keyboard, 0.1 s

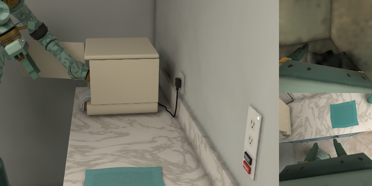R -332 345 1124, 46 88 10, 20 0 -98, 50. L -98 571 1656, 94 32 -10, -19 26 -95, 110. Camera 1549, 0 34 94, 100 -1 0

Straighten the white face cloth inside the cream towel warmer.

L> d3 f5 w1 q1 j1
